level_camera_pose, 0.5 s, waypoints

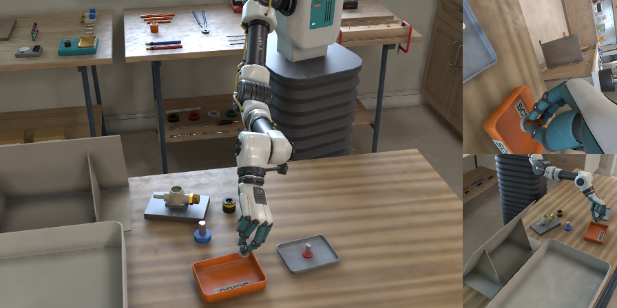R 28 863 963, -41 88 -23, 49 0 -87, 3, tips 15 38 124, 24 57 125, 6 57 125, -10 43 56, -22 42 51. Base. Camera 945, 0 54 84, 100 0 0
R507716491459588477549500413003t500500500i500500500m500500500r500500500l500500500 B500500500

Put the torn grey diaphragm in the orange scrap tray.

R507719491463590478549499413000t501513496i498494497m500493497
